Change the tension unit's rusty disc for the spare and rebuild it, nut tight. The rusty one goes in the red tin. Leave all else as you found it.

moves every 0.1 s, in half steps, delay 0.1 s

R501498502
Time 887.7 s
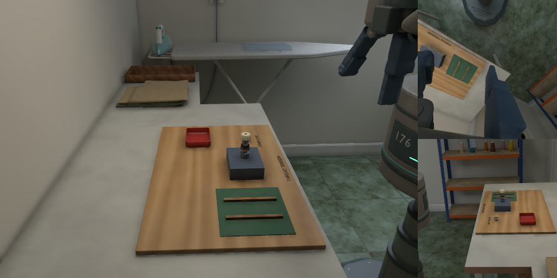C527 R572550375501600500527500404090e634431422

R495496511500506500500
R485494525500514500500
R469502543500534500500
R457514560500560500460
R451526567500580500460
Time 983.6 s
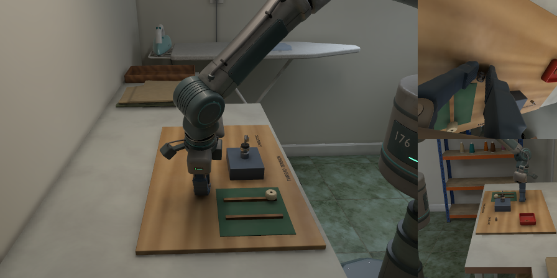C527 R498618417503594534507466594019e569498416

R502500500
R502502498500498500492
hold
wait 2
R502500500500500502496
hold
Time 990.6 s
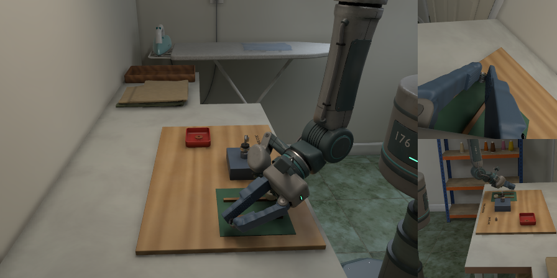C527 R509611375421550465450480584013e578485406

R502510507500500500510
R503506506500500500507
hold
hold
R501496501
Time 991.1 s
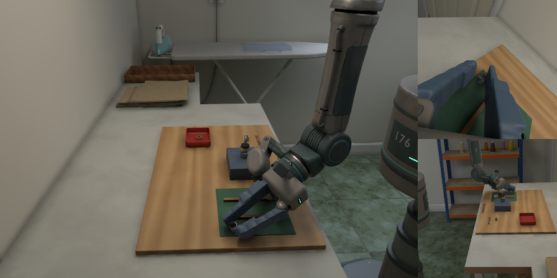C527 R509613376421550464450480584022e576487406

hold
hold
hold
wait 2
R500488503500502497500
R500478506504502493507
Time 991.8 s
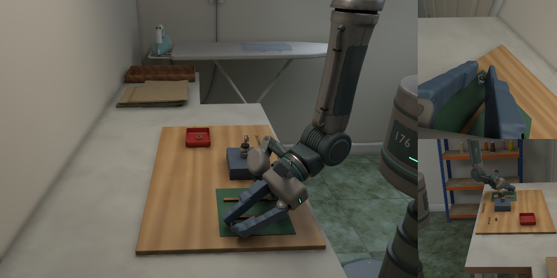C527 R509613376421550464450480584020e576487406

R502476504508500483500
R502482504511500472500
R500486503515500468500
R502492504516500469500
R503500503512500473500
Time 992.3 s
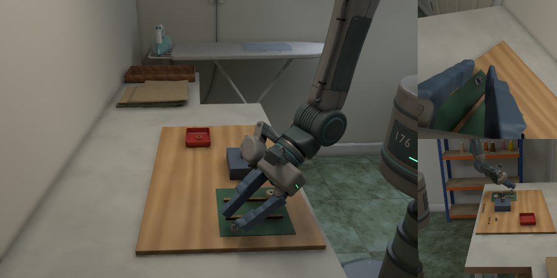C527 R509609377431565469447483583027e581476408

R503508503508500481500
R502506501505500491500
R503502502
hold
hold
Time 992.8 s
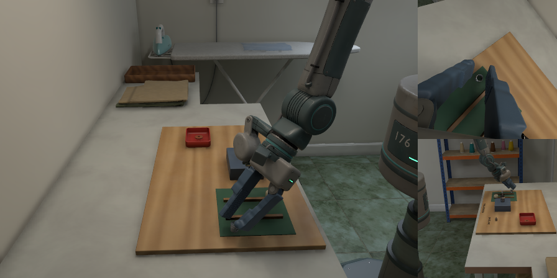C527 R509611377441576474445485582027e583473409

hold
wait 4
R500506503500500500495
R500516503
R500520500
R502516497
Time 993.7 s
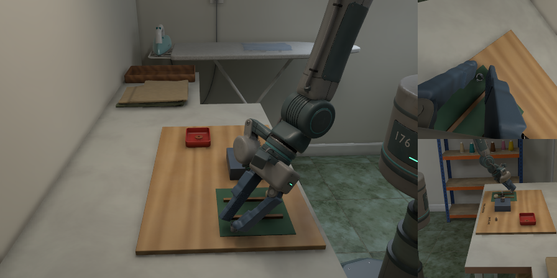C527 R509614377441576474445485582022e581476409

R504508498
hold
hold
R502496501500500500490
hold
hold
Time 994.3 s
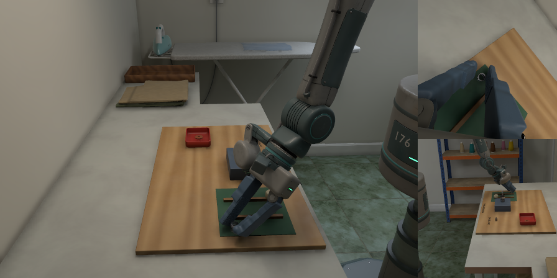C527 R509615377441576474445485582016e581477408

hold
R502498501500500500495
hold
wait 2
R503486502
R503472505
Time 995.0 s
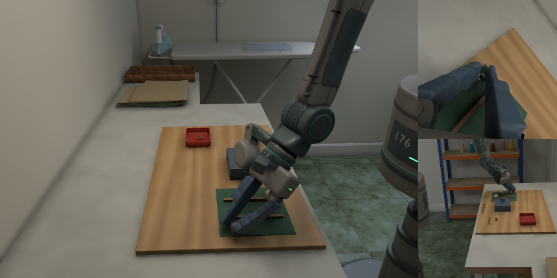C527 R509615377441577474445485582015e581476408

R505460519500504500500
R507454539498506499500
R513450565500510500500
R518448586500512500500
R519450597500514500500
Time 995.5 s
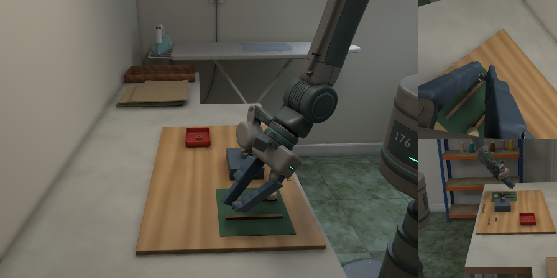C527 R511604387440576477449485585015e586465416

R518452602500516500500
R519458603500518500500
R521460604500520500500
R521464606502520501500
R520466605502520501500
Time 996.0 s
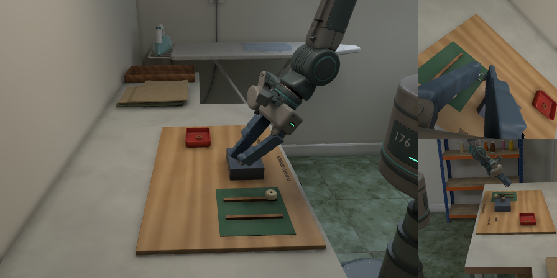C527 R516593414437576486463486592015e592454431

R519474600502520501500
R518482590501518498500
R514496568501514498500
R508504543502508501500
R504506518502504501500
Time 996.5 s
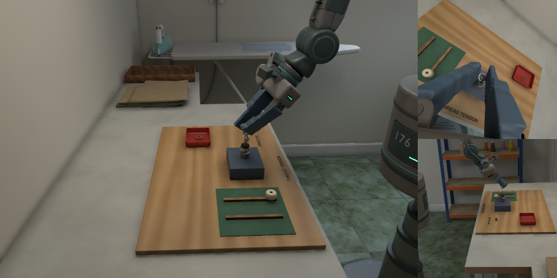C527 R521589435436577495475486596015e595450440

hold
R503498499
hold
hold
hold
R503498499
hold
hold
R503498499
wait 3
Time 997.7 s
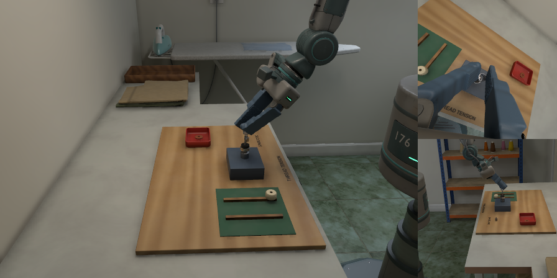C527 R521590437436577496477486596015e594450441

hold
R503498499
R501500496
R501502496
R503504499
R502506501
R502508501
R503514499
